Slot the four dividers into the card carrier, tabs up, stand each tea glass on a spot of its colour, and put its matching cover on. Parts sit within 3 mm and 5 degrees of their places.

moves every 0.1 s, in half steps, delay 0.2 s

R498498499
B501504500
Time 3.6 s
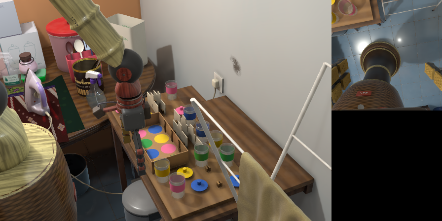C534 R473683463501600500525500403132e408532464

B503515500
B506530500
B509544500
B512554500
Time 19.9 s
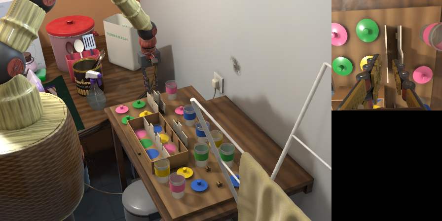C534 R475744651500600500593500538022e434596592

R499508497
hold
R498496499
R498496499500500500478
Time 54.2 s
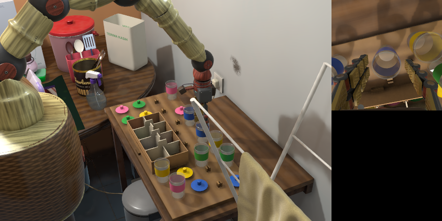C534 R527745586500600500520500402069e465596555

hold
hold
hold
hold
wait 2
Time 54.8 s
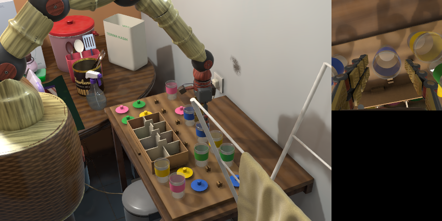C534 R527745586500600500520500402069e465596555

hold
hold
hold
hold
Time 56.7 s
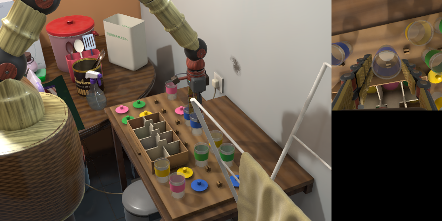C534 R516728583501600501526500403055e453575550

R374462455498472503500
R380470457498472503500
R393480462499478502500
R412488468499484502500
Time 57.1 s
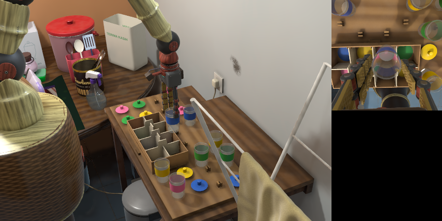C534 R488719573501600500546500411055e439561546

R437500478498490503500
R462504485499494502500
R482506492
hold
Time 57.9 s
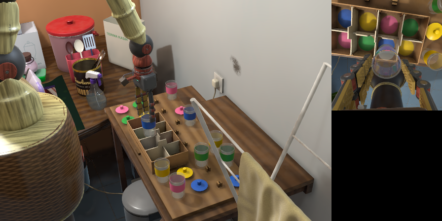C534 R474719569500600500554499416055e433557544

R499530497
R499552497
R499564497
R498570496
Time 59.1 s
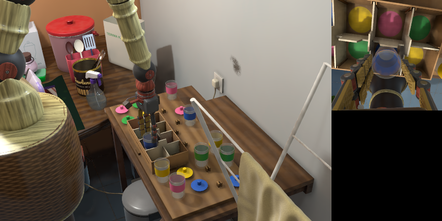C534 R474744569499600499553499416055e446576552

hold
hold
hold
R499496497
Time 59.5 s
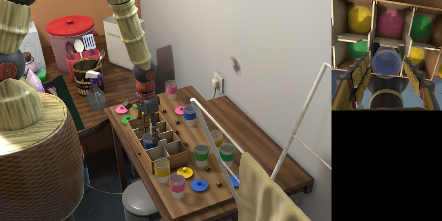C534 R474744568499600499554499416064e446576552

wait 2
R499482497
R500464493500498500505
R507446476
R512444451500494500500
R522452421500488500500
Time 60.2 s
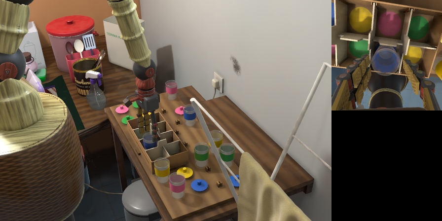C534 R475737566500600499554499416067e443571549

R530466395500482500500
R535482382500480500500
R532494384500480500500
R529504401501484498500
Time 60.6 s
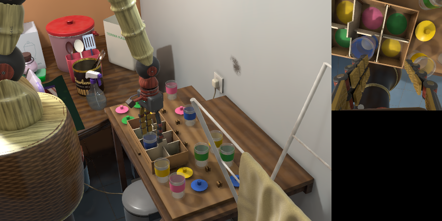C534 R481731548500600500563500422069e445565535

R521510422501488498500
R514516448498494499500
R506516469498496499500
R501510487
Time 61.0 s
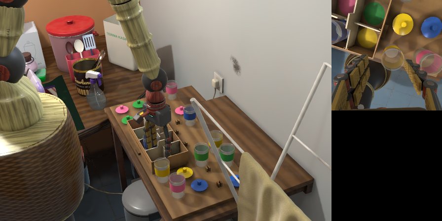C534 R486734531500600501570501428069e449566524

R499502495
hold
hold
R498510499
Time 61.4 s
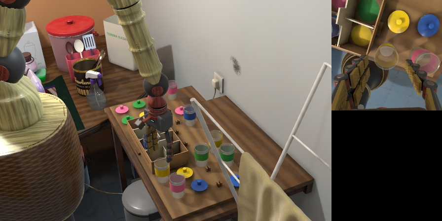C534 R486735530500600501570500429069e450568523

R500526500
R498540499
R501544498
R498538499
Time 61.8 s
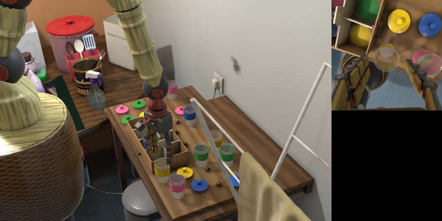C534 R486740530500600500570500429069e453572524

R498524499
R497510498
hold
hold
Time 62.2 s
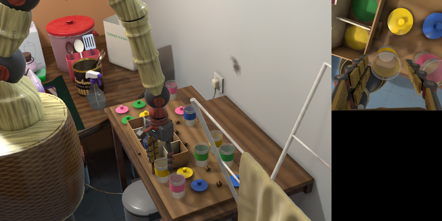C534 R486746530500600500570500429069e456577525

R498496499500500500481
hold
hold
hold
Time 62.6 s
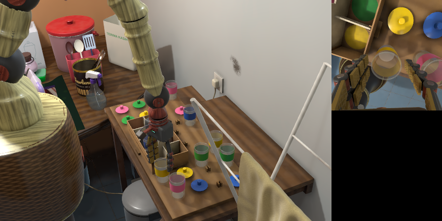C534 R486746530500600500570500429068e456577525

hold
R499498497
hold
R499498497500500500494
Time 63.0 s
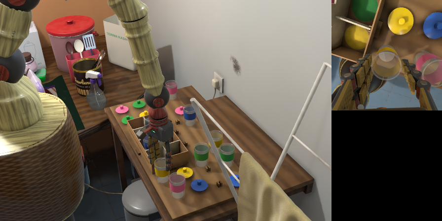C534 R486746530500600500570500429055e456577525

hold
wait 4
R498484499
R498468499
R498442499
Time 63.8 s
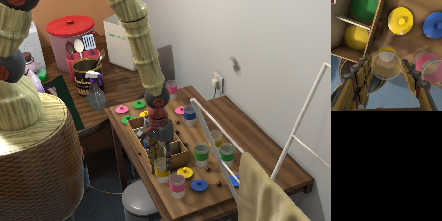C534 R486745530500600500570500429055e456577524

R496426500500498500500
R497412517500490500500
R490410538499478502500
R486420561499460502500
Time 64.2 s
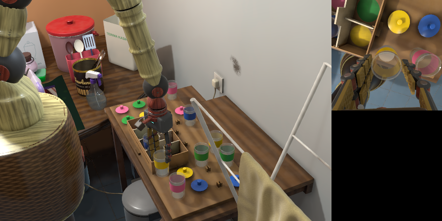C534 R486732531501600500572500431055e448566524

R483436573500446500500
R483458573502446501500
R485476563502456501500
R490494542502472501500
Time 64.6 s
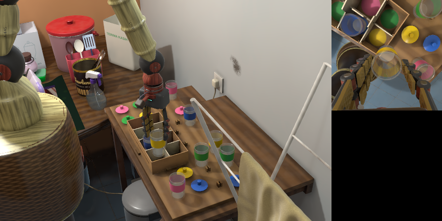C534 R482719546500600499592499460056e439556531

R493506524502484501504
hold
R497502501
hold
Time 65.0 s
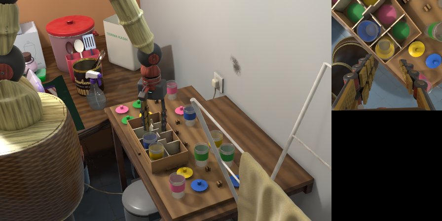C534 R482720551500600500595500470049e438557534

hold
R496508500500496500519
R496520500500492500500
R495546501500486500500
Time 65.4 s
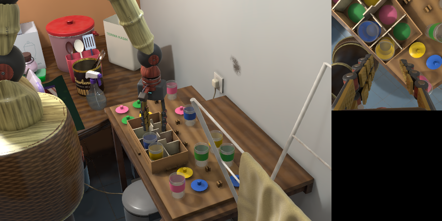C534 R481721551500600500596500471057e438557535

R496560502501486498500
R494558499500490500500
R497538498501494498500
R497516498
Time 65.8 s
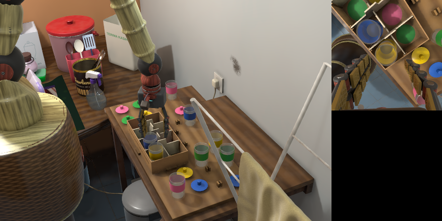C534 R481733552500600499598500479069e444565538

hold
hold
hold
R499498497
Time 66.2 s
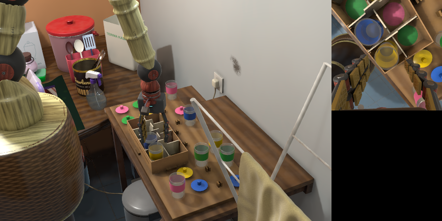C534 R480734552501600500598499480069e445567538

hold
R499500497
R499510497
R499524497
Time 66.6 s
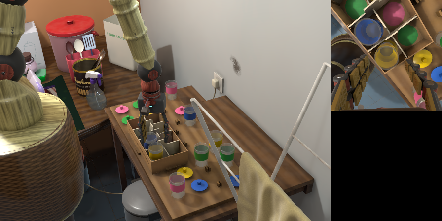C534 R481734552501600500598499480069e446567538

R499538497
R499544497500500500500
R499538497
R499524497
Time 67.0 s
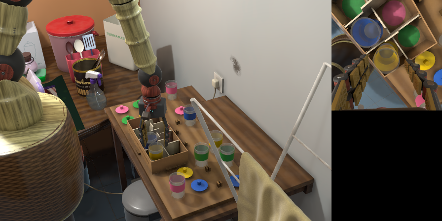C534 R481743552500600500598500480069e450573540

R499510497
hold
hold
R497496498500500500481
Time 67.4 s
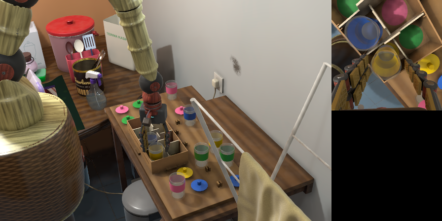C534 R481745552500600500598500480069e451576540

hold
hold
hold
hold
hold
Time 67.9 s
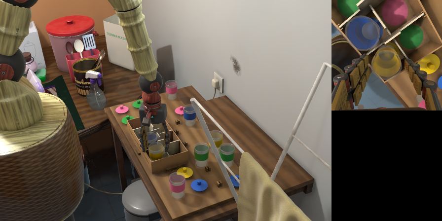C534 R481745552500600500598500480069e451576541

hold
hold
hold
hold
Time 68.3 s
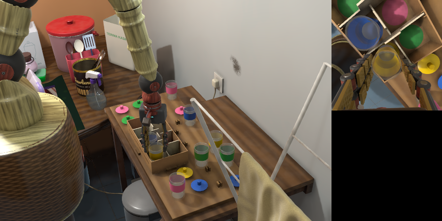C534 R481745552500600500598500480055e451576540

R499498497500500500494
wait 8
R499494497
R499490497
hold
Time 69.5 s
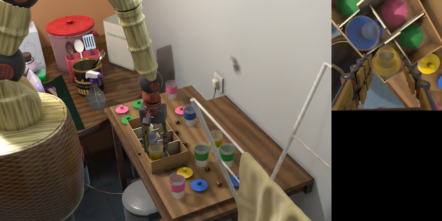C534 R481745552500600499598500480055e451576540

hold
R498496499
R498496499
hold
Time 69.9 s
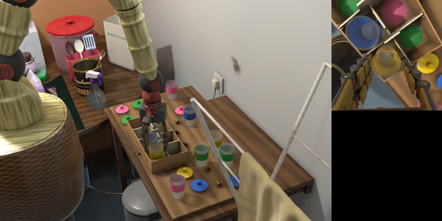C534 R481744552500600499598500480055e451576540

R499498497500500500510
R501502494
R502504492
R501500494501500498500
hold
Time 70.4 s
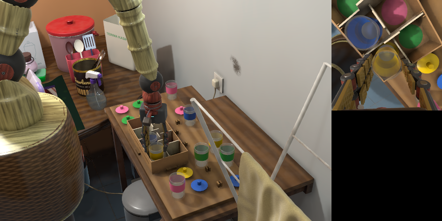C534 R481745551500600499598500480055e452576540

hold
hold
hold
hold
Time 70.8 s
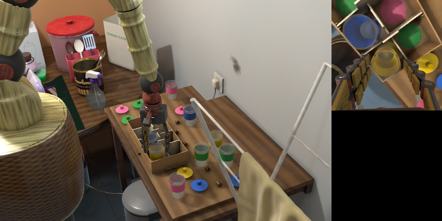C534 R481745551501600500598499480065e451576540

R498482499
R499466497500500500504
R504450489500502500500
R508444474500508500500
R524446447500520500500
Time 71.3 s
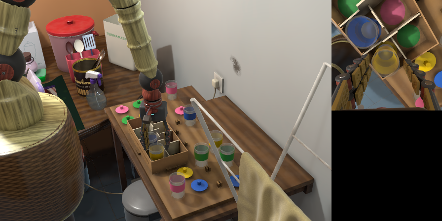C534 R482739550501600499598499479065e449572539

R533458418500534500500
R542474398500550500500
R547484389500560500500
R546494391499560502500
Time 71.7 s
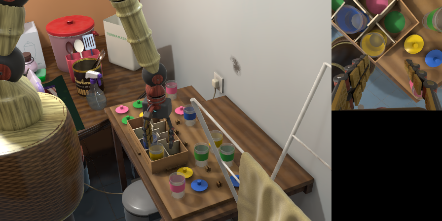C534 R488732537501600500591499459069e448566527

R542502398499554502500
R533510415498542499500
R525512432498530499500
R517514454498518499500
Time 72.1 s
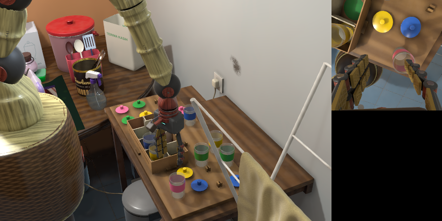C534 R497732515500600501568500427069e453568514

R511512472
R501508489498502499500
R499502497
hold
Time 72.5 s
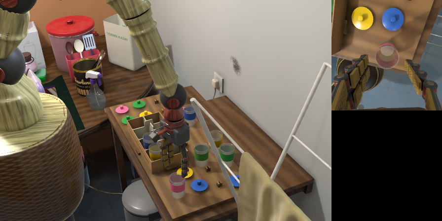C534 R499735510500600500564500423069e455571510

hold
hold
hold
hold
R499496502
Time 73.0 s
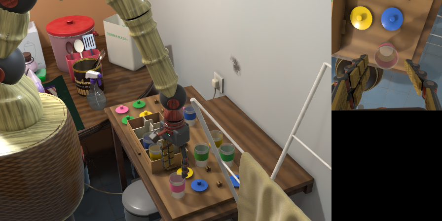C534 R499735510500600500564500423069e455571510

hold
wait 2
R497510501
R497526501
R496542500
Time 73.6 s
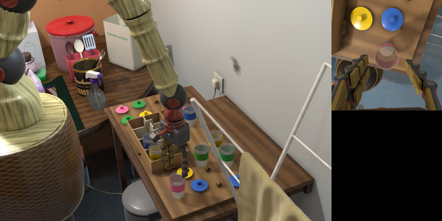C534 R500735510500600500564500423069e456571510

R498546499
R498538499
R498524499
hold
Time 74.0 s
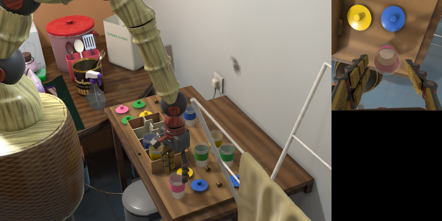C534 R500744510500600500564500423069e460578510

R498500499
hold
R498498499500500500481
hold
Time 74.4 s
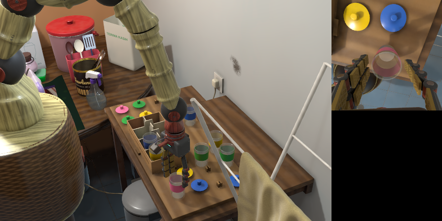C534 R499746510500600500564500423069e461580510

hold
hold
hold
hold
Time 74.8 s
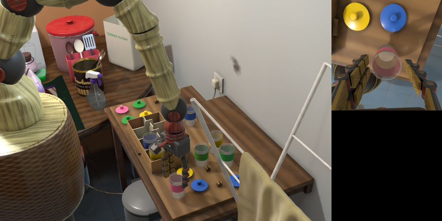C534 R500746510500600500564500423062e461580510

hold
hold
R499496502500500500494
hold
hold
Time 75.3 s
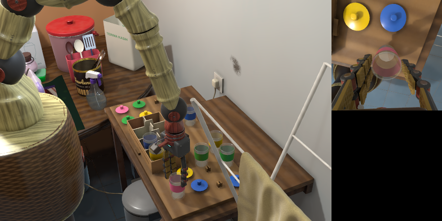C534 R499746510500600500564500423055e461580510

hold
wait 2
R498480499
R496460502
R496434519500504500500
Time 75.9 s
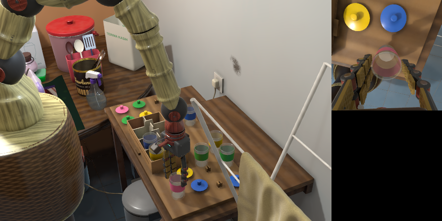C534 R499746510500600500564500423054e461579510

R491420541500506500500
R491412573500512500500
R485418599499518502500
R485432618499526502500
